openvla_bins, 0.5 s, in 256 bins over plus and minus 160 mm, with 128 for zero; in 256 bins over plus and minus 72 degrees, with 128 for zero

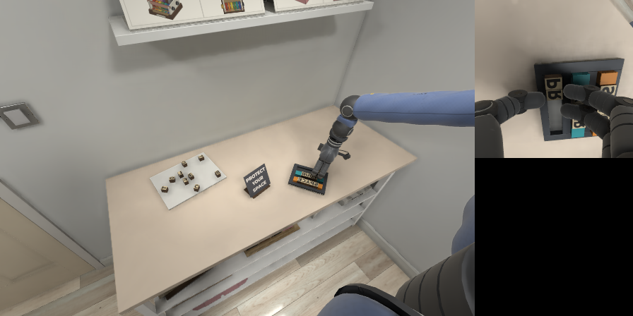R 391 66 1042, -12 71 69, -50 56 -66, 24, tips 0 -24 159, 15 23 161, -15 21 159. Camera 810, 0 -71 -70

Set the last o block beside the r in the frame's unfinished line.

125 115 114 128 128 128 41 128 128 128 128 127 127 128 129 129
